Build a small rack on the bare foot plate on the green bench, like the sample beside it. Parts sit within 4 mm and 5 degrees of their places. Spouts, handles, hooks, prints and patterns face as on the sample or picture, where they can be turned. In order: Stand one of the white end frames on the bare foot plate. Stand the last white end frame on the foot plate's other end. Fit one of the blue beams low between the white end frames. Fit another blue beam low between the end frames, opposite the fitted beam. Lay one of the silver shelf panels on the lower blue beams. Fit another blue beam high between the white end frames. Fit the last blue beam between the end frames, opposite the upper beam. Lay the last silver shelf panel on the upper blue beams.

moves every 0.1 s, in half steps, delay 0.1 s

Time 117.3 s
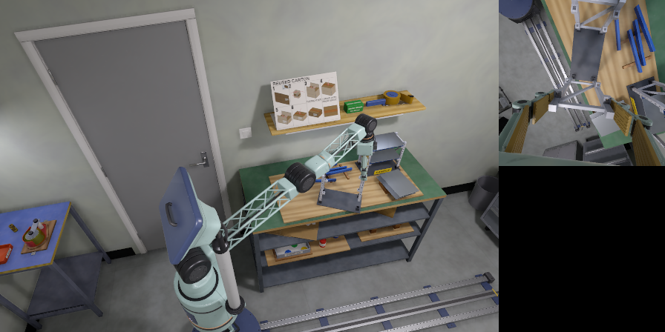C543 R645838586514599495535500594126e538778524

R506546500500500500500e500474496
R501530498
R504514501
hold
hold
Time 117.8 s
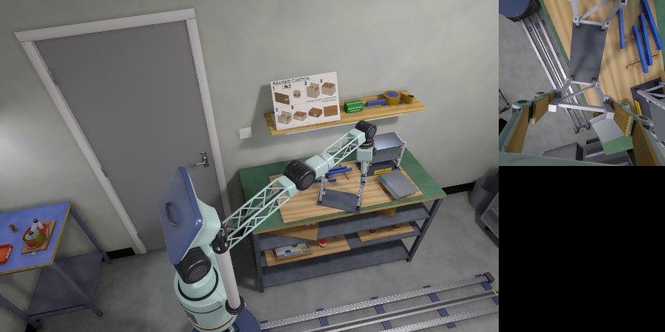C543 R646848586514599495535500594126e537774524

hold
hold
hold
hold
R499498497
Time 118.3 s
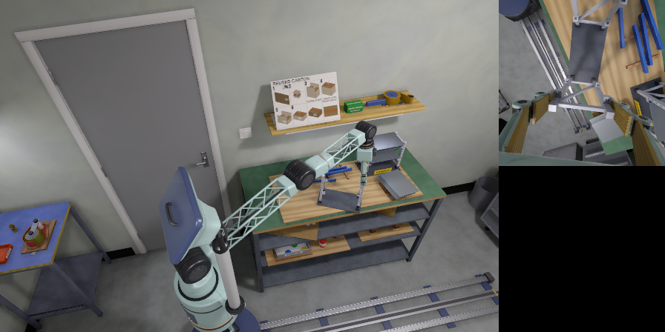C543 R646848586514599495535500594126e537774523

R497498497499500502500
hold
hold
hold
R501508503
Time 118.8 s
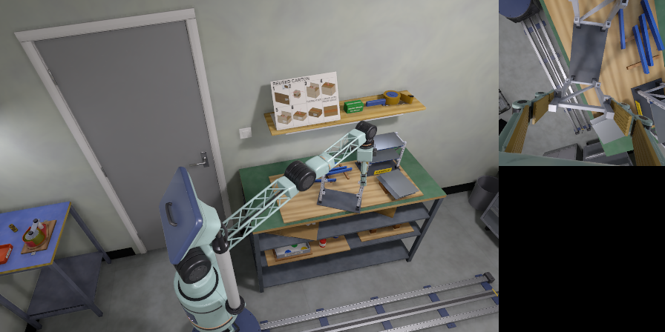C543 R646848585513599495535500594126e538776523

R501518503
R501520503
R500510500
R500502500
hold
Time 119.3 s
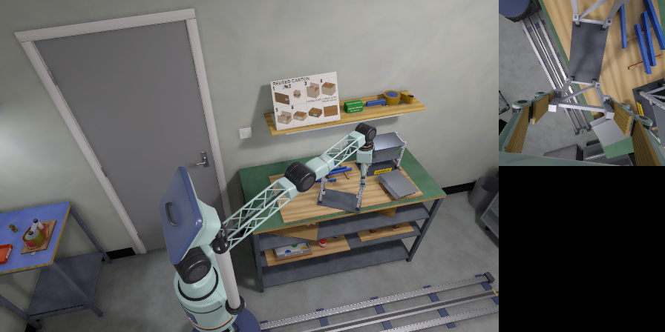C543 R646852586513599495535500594126e538778524

hold
hold
R499500502
hold
R501500503
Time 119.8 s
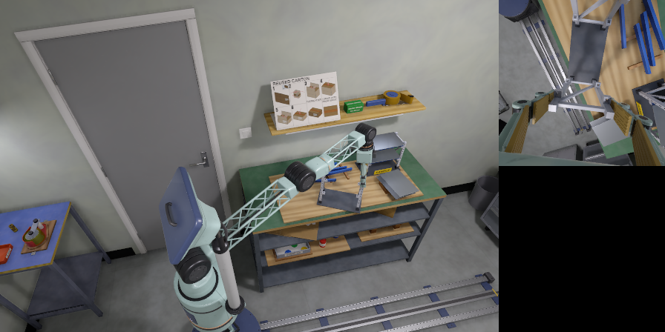C543 R646852586513599495535500594126e538778524

hold
hold
hold
hold
hold
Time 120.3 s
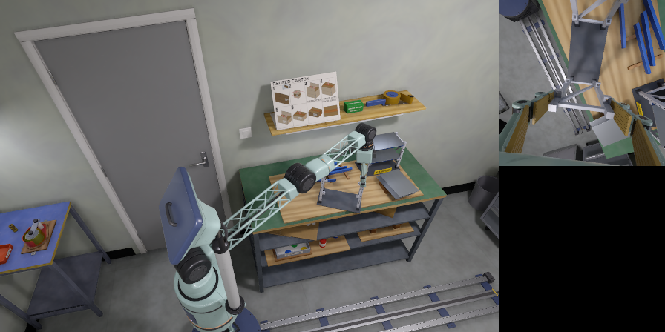C543 R646852586513599495535500594126e538781524

R498500499
hold
R500502500e494486498
R500504500e496490499
R500504500e497500497
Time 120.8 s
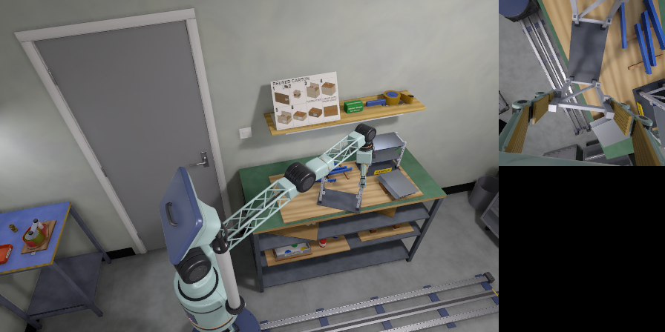C543 R646853586513599495535500594126e538779524

R500504500e496508499
R500506500
R498506499e498510499
R500508500e494500498
R498506499e497504497
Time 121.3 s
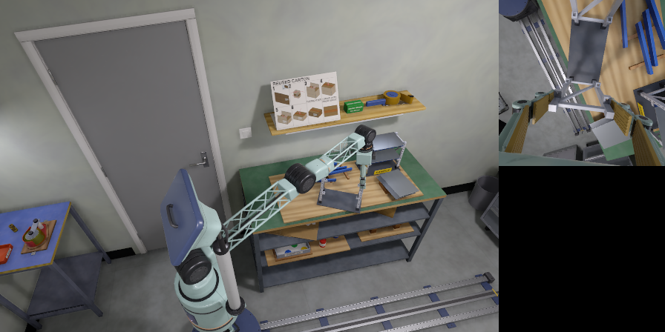C543 R646856586513599495535500594126e538781524

R500506500e496508499
R500510500e500510500
R500506500e498508499
R500506500e499508497
R498506499e498508499
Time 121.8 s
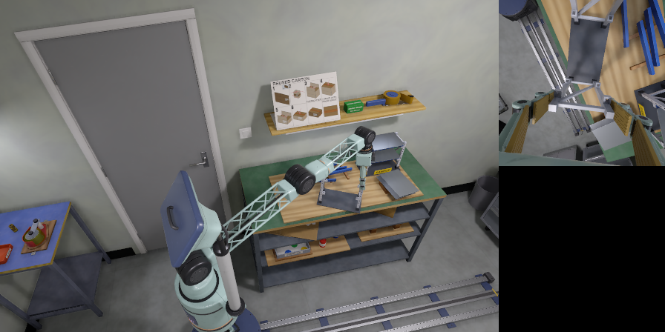C543 R646858586513599495535500594126e538783524

R498502499e498506499
R500504500e498504499
R500502500e498506499
Re498504499
R500500500e498500499
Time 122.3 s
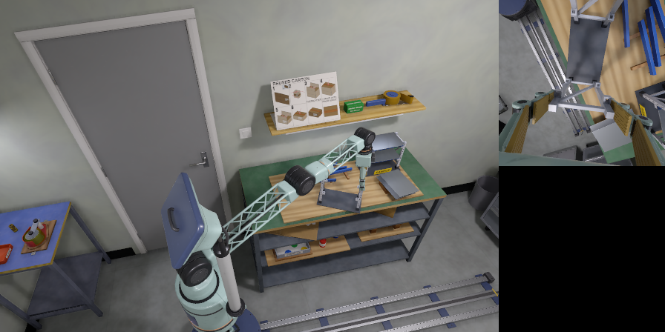C543 R646859586513599495535500594126e538785524

Re498500499
Re498502499
Re498502499
Re498502499
Re498500499
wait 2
R500502500500500500527
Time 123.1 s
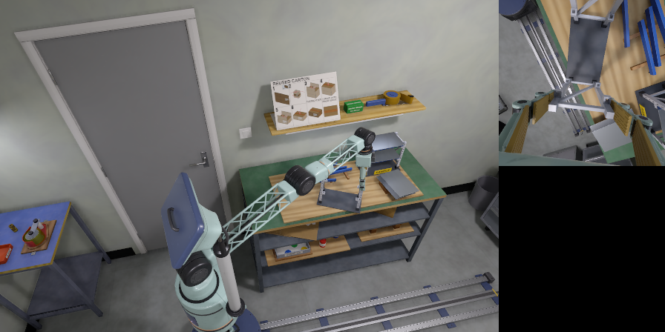C543 R646859586513599495535500594126e538785524

hold
hold
hold
hold
hold
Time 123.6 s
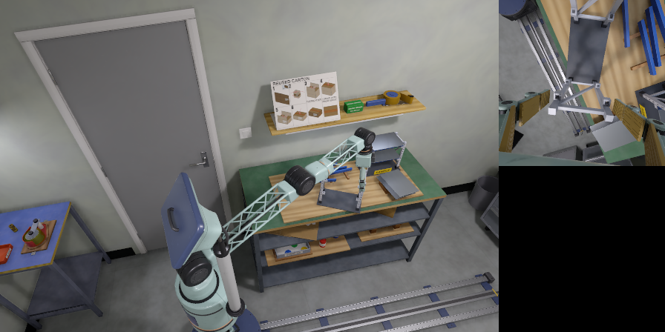C543 R646860586513599495535500594153e538785524

R500494500
R500474500
R500450500501500498500e493474495
R498424499501500496500e487440495
R493404502504502495500e491444495
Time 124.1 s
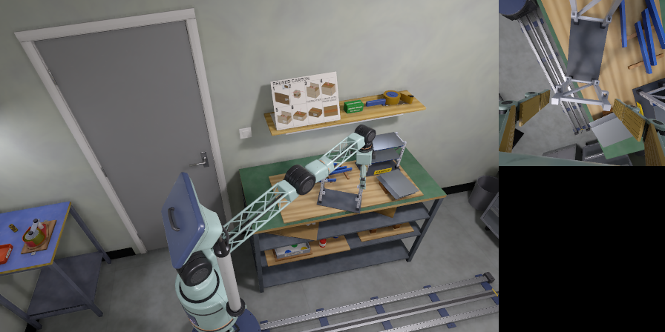C543 R646849586515599496535499594153e537780524

R487414517510514497500e492460499
R479434526511524500460e490472503
R481452527510524502460e490486505
R485468524508518501460e504524512
R487480518507516503460e506546513
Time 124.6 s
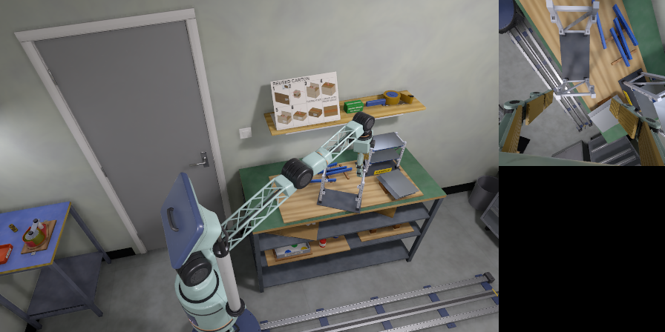C543 R643832592516599501549491587133e534772524

R484478520507516503460e502536507
R478464524510522502460
R472456534512530502460
R472454541514534503460
R473450539514532503470
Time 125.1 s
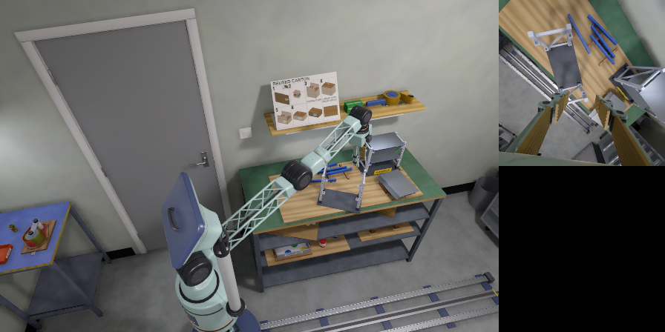C543 R638823600516598507567484572061e534779527

R478452541516532504500
R475454544516532504500
R477452545516532502500
R481454546516532502500
R479454544516532504500
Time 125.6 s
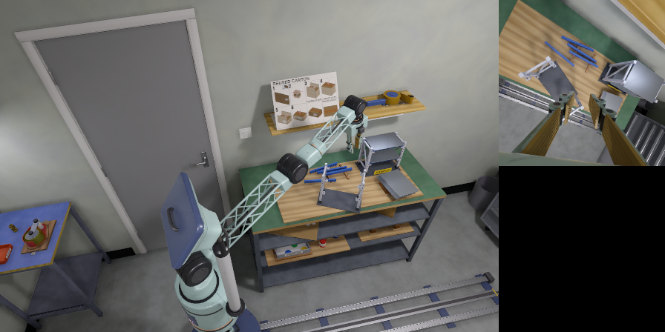C543 R631810611518597515587477545038e529768529

R478450543516532504500
R477446545516532502500e482482513
R481452546515534501500
R479450544515534501500
R476444540516532502500
